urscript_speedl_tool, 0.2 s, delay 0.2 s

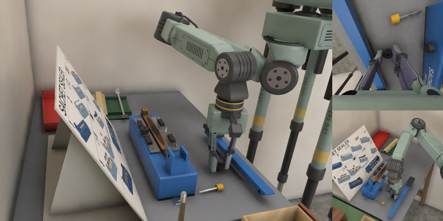R 165 410 646, 1 100 1, -100 1 -6, 23. Base. Camera 1201, 3 40 92, 100 -7 0

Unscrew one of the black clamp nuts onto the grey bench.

speedl(in_tool([-0.002, 0.001, 0.000, 0.00, 0.00, 0.02]), a=5)
rq_move(219)
set_base([0.000, 0.000, 0.00])
